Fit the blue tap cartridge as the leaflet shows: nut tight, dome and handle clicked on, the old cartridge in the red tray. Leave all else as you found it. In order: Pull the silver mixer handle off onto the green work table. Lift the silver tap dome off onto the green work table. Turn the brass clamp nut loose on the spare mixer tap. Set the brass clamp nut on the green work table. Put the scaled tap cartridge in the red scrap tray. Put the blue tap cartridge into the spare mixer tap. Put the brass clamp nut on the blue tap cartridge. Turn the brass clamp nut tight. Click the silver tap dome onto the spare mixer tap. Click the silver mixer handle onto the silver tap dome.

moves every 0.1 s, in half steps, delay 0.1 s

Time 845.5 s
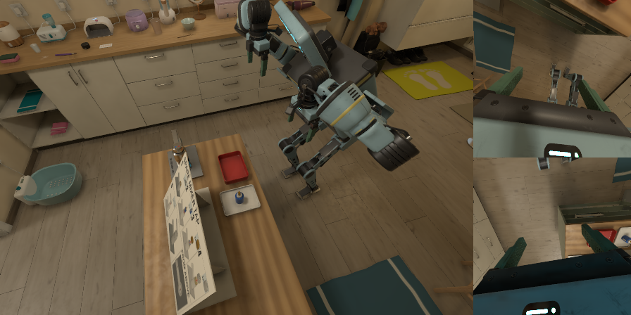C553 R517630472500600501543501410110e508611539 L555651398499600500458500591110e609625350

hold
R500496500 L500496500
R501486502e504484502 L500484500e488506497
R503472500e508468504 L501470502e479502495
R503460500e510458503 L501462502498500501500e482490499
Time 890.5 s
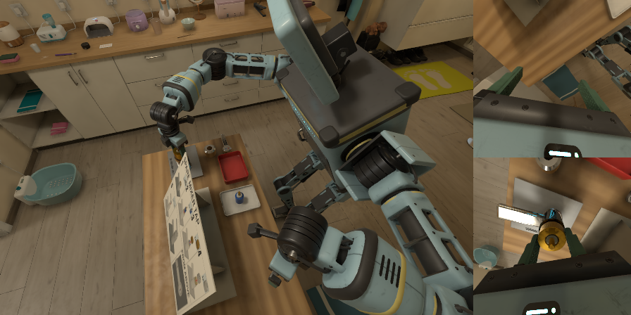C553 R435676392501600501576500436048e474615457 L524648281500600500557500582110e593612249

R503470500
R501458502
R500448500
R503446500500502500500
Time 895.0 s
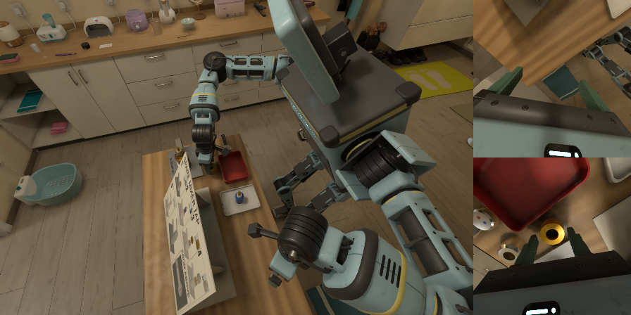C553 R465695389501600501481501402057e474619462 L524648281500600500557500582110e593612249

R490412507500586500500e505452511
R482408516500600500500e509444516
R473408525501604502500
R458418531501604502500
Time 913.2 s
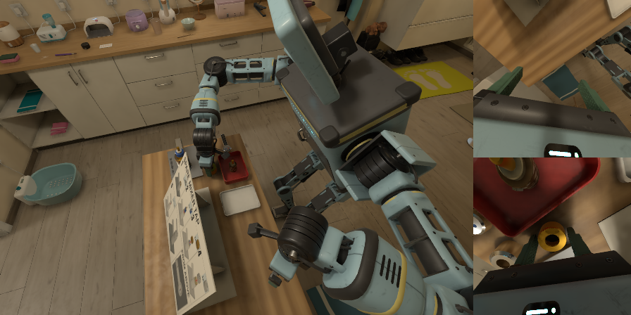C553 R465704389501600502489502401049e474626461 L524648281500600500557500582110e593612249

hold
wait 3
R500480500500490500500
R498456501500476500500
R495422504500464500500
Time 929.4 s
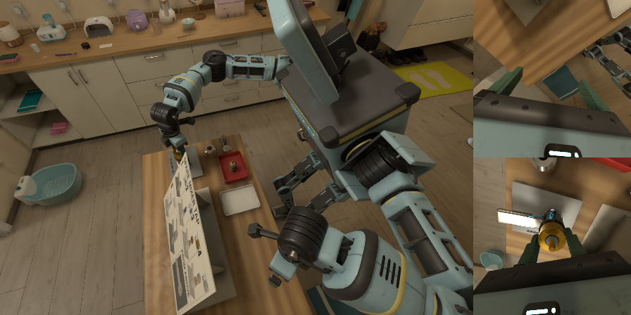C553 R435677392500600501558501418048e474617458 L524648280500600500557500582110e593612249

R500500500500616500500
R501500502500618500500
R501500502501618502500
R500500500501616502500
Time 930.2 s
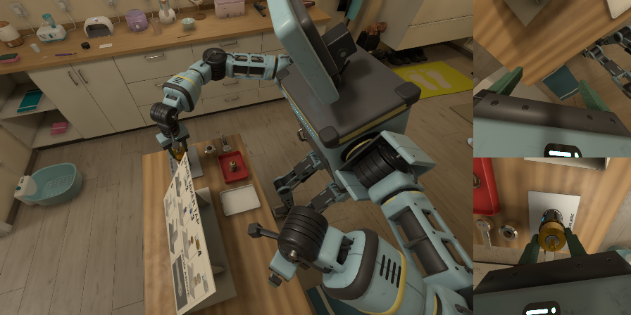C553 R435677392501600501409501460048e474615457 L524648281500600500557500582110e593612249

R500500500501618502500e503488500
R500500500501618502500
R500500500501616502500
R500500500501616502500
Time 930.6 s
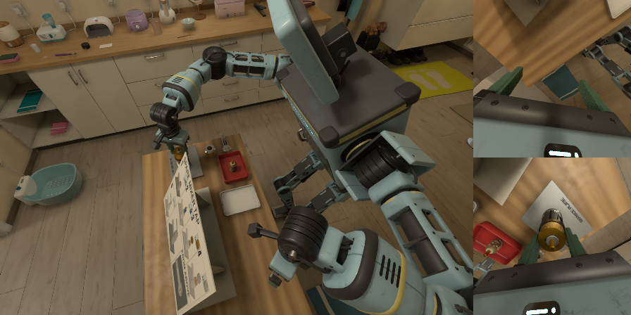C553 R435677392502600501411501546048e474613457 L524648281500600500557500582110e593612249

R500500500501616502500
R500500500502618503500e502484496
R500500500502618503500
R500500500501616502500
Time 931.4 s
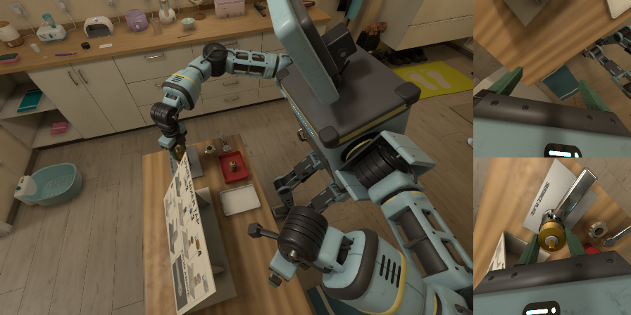C553 R435678392501600501561499579048e475610456 L524648281500600500557500582110e593612249

hold
R500500500502504499500
hold
R500500500502500499513
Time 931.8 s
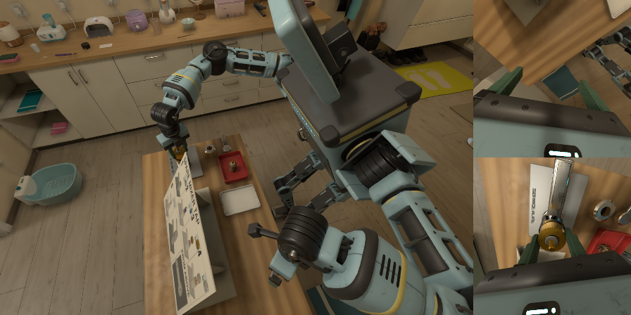C553 R435678392500600501576499565048e475609456 L525648281500600500557500582110e593612249

hold
hold
hold
R501500502500492500500
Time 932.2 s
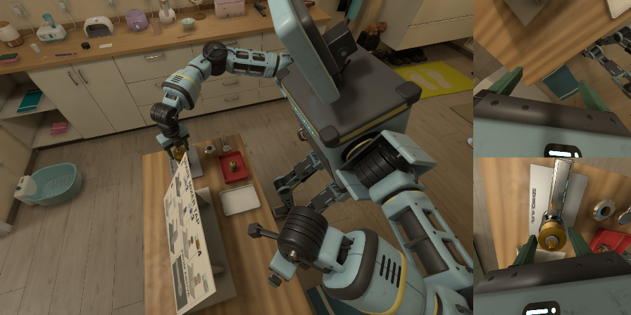C553 R435678392501600501576498565061e475609455 L524648281500600500557500582110e593612249

R501500502500452500500
R500500500500408500500
R500500500500388500500
R500500500500384500500
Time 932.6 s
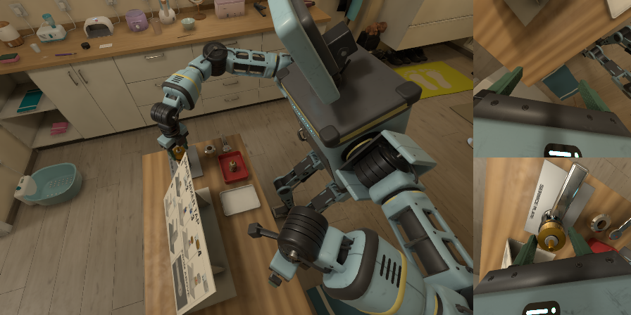C553 R435678392501600501538499592061e475610456 L524648281500600500557500582110e593612249

R500500500502382499500
R500500500500382497500
R500500500499384498500
R500500500500384500500e501502504
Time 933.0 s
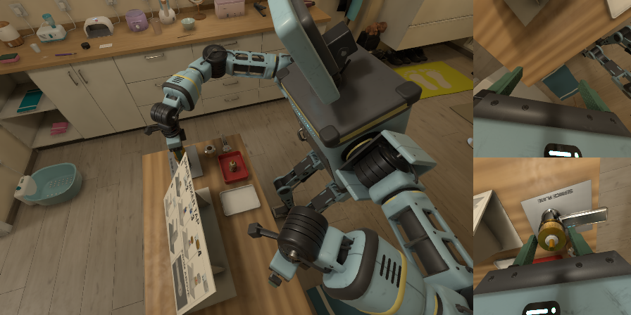C553 R435677392501600501452499588061e474613457 L524648281500600500557500582110e593612249

R500500500500382500500
R500500500500382500500
R498500501502384499500
R498500501502384499500
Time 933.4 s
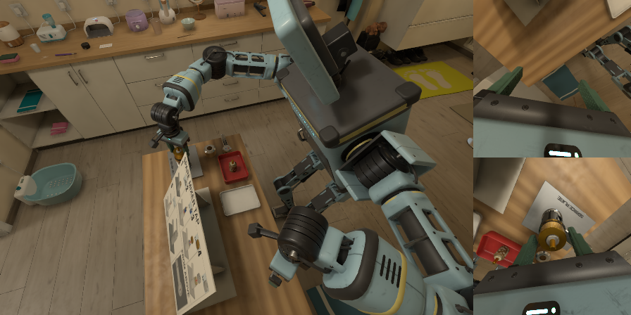C553 R435678392500600501402500519061e474614457 L525648281500600500557500582110e593612249

R500500500499384498500
R500500500499384498500e499500498
R500500500502382499500
R500500500500382500500
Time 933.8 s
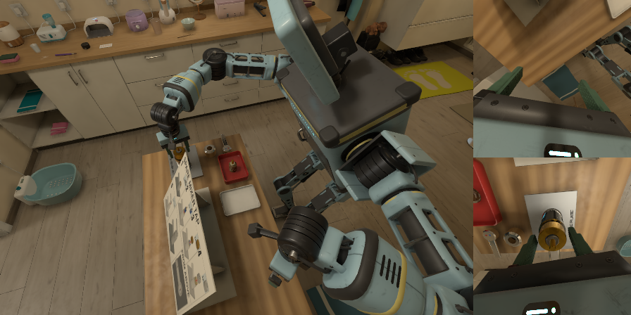C553 R435677392501600501423501436061e474615457 L524647281500600500557500582110e593612249

R500504500499384498500
R500500500500384500500
R500500500502384499500
R500500500502384499500
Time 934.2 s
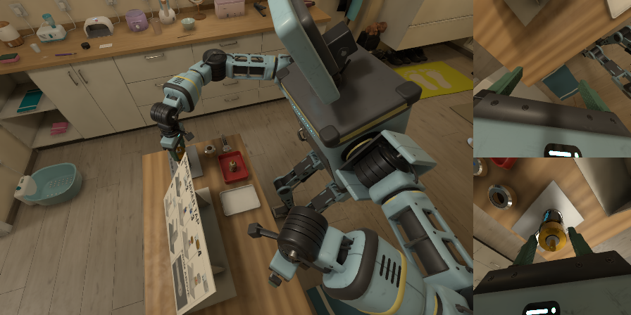C553 R435678392500600501501501400061e474617458 L524648281500600500557500582110e593612249

R502500499500384500500
R500500500500390500476e499496498
R500500500502432499500
R500498500500476500500
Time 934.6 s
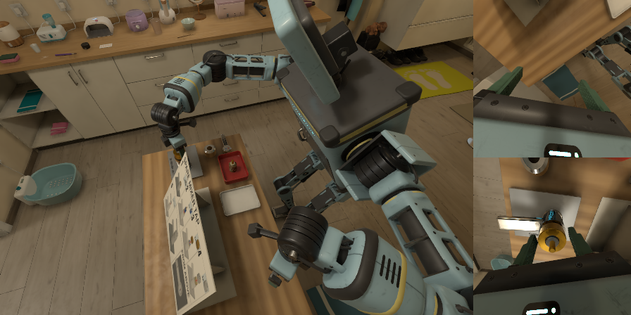C553 R435678392500600501573501432050e474617457 L524648281500600500557500582110e593612249

hold
R500500500500508500500
R500500500500548500500
R500500500500590500500
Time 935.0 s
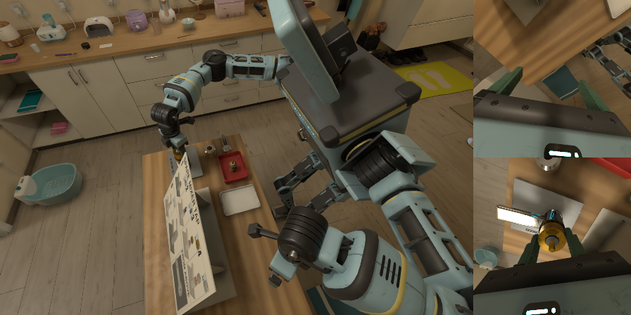C553 R435678392500600501572501430049e474617458 L525648281500600500557500582110e593612249

R500500500500610500500
R500500500500612500500
R500500500500612500500
R500500500501612502500e500490497
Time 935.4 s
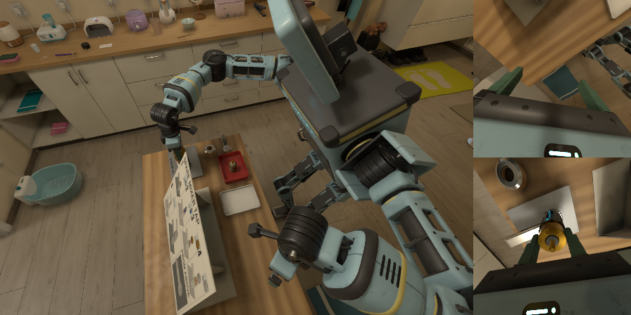C553 R435678392501600501498501400049e474617457 L524648281500600500557500582110e593612249

R500500500501612502500
R500500500501612502500
R500500500501612502500
R500500500501614502500
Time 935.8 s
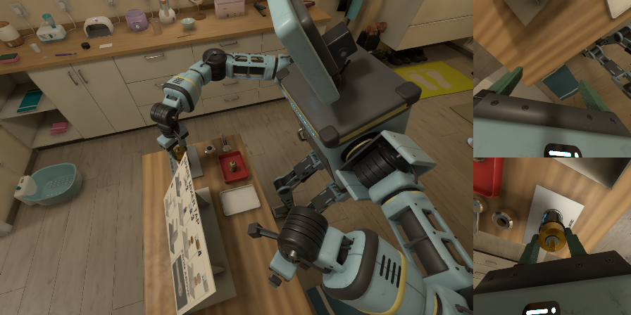C553 R435678392501600501424502435049e474615457 L524648281500600500557500582110e593612249

R500500500500612503500e501490502
R500500500500612503500
R500500500500612503500
R500500500500612503500
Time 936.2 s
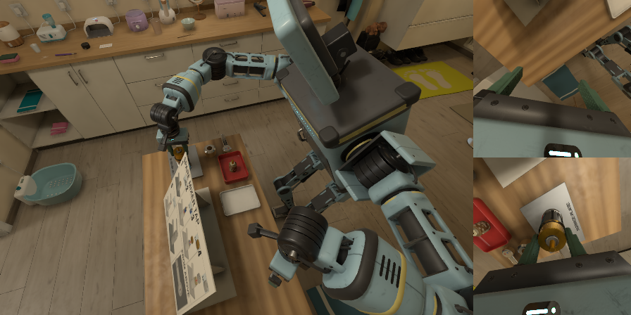C553 R435678392501600501401501515049e474614457 L524648281500600500557500582110e593612249

R500498500501612502500e503488500
R501498502501614502500
R500498500501614502500
R500498500501612502500
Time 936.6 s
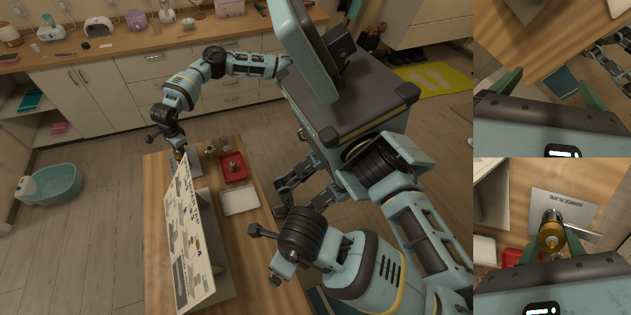C553 R435678392502600501446500584049e474613457 L524648281500600500557500582110e593612249

R500498500502612503500
R500498500502608503500e503484498
R501498502501592502500
R501498502502574499500
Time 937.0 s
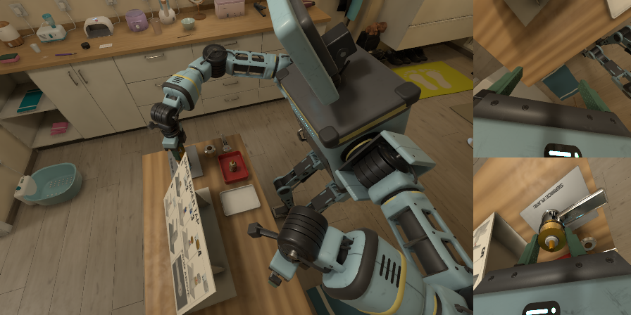C553 R435678392500600501525499597049e475610457 L524647281500600500557500582110e593612249

R500498500502566499500
R500498500502564499500
R500498500500564500500
R500498500500562500500
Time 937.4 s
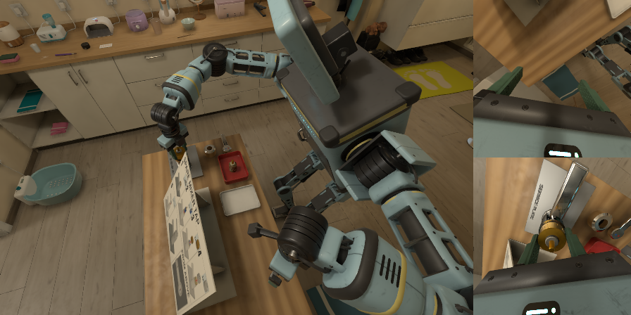C553 R435678392501600501568499574049e475610456 L524648281500600500557500582110e593612249

R500498500502542499500
hold
hold
R502500499500504500520
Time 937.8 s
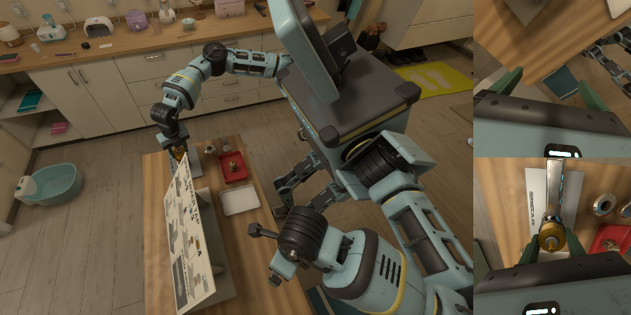C553 R435678393501600501582499557048e475610456 L524648281500600500557500582110e593612249

hold
hold
R500500500
R498498501
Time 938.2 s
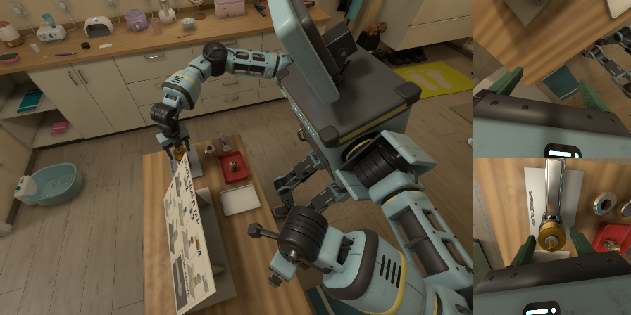C553 R435678392501600501583499556068e475609456 L525648281500600500557500582110e593612249

R500490500
R500478500
R500456500
R504442502500498500508e508466504
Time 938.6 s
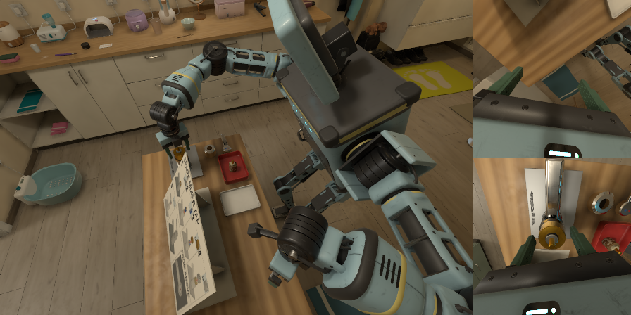C553 R435674392501600501583499555068e475607456 L524648281500600500557500582110e593612249

R519446516500492500500
R539464533500484500500
R562480551500474500500
R582498564502466499500
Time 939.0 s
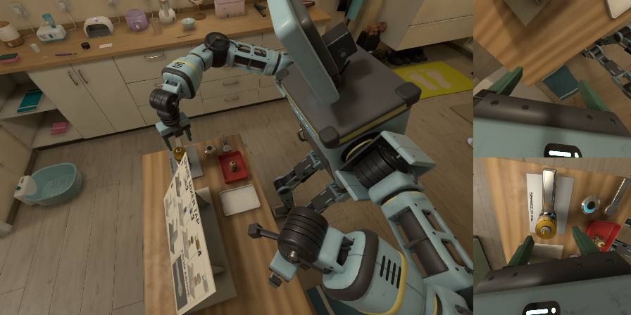C553 R441664397500600501578499562076e478601467 L524648280500600500557500582110e593612249

R587520568502464499500
R579544564500462497500
R557572547500462497500e513528555
R537590530499462498500e503536528
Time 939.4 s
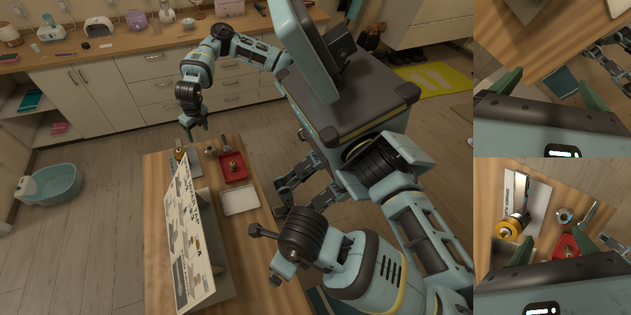C553 R458670411500600501558499581076e482604484 L525648281500600500557500582110e593612249

R522590516500462500500
R510576507500464500500
R504554502502472499500
R500530500500480500500
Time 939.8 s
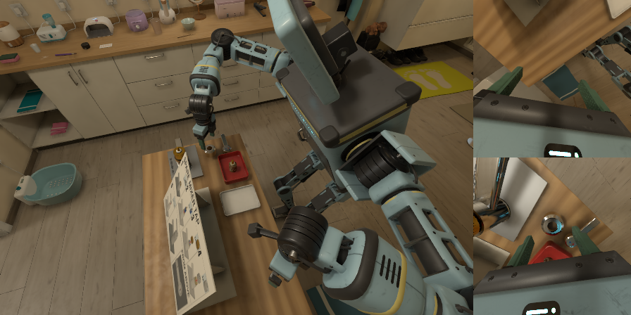C553 R462688415501600501534499594076e481611485 L524648281500600500557500582110e593612249

R500514500500490500500
hold
R500500500500500500500
hold
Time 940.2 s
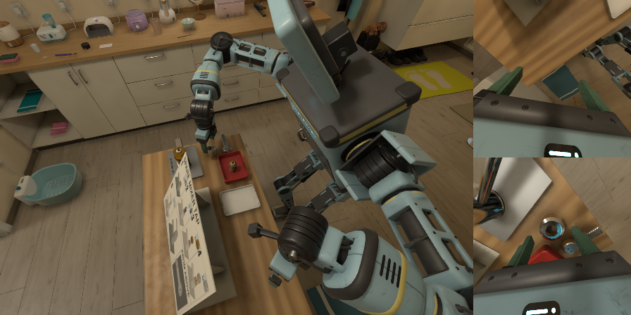C553 R462691415501600501527498596076e481612485 L524648281500600500557500582110e593612249

R500502500
R500518500
R500536500
R500542500
R500540500
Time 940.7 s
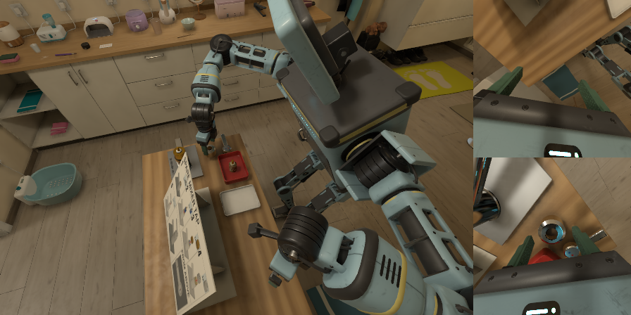C553 R462697415501600502527498596076e480616484 L524648281500600500557500582110e593612249

R499532498e495512489
R500526500e496508491
R500518500e499506498
R500512500500500500468
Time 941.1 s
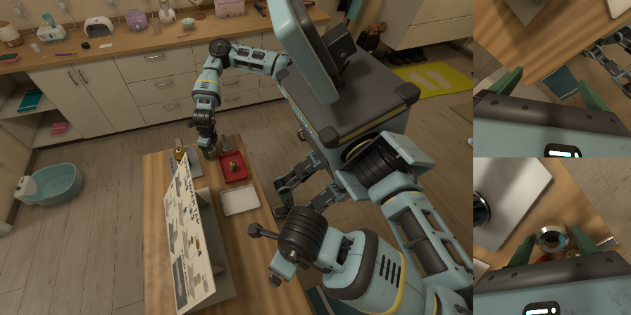C553 R462703414501600501527498596076e479618482 L524647281500600500557500582110e593612249

hold
R500502500
hold
hold
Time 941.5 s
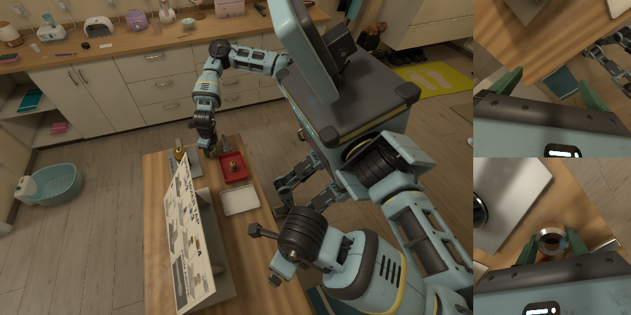C553 R462704414501600502527498596055e479618482 L524648281500600500557500582110e593612249

hold
R500482500500492500500
R500458500500486500500
R495422496500478500500
R491392492500472500500
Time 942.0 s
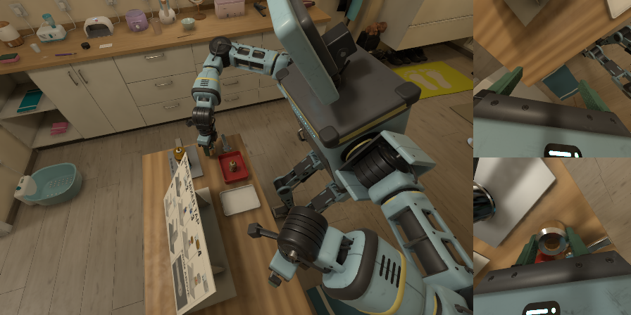C553 R462695414501600501517498598055e480614484 L524648281500600500557500582110e593612249

R481378484500470500500e508444494
R469380475500470500500e504442482
R450392459502470499500
R433408445502468499500
